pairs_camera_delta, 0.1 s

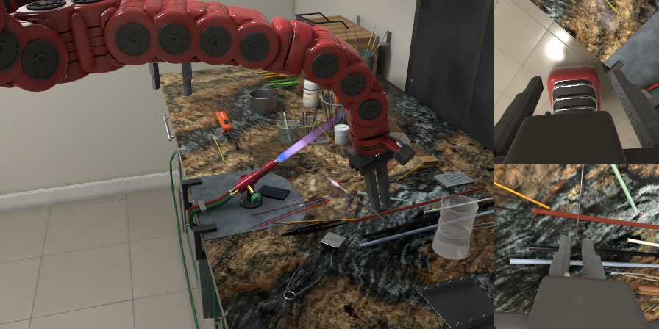R 257 71 977, 27 77 57, 85 -47 23, 12. L -172 -177 1150, 2 88 48, 85 23 -46, 80. Camera 597, -3 -87 -48

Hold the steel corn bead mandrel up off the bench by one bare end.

R: position x=+1 y=+3 z=+3 | L: position x=+0 y=+0 z=+0
